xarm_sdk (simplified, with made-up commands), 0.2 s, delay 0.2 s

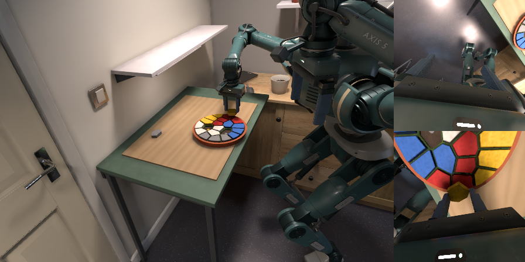R 365 -203 75, 0 0 -100, 84 -54 -1, 47. L 284 306 347, 0 0 -100, 0 -100 0, 110. Base. Camera 539 776 626, 0 -83 -55, -99 6 -10
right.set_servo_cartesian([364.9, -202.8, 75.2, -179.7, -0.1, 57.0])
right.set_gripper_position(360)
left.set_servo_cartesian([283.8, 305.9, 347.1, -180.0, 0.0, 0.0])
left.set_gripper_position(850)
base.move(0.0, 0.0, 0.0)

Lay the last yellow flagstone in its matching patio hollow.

right.set_servo_cartesian([405.4, -177.4, 75.3, -179.7, -0.2, 20.8])
right.set_gripper_position(313)
left.set_servo_cartesian([283.7, 306.2, 347.3, -180.0, 0.0, 0.0])
base.move(0.1, 0.3, 0.0)
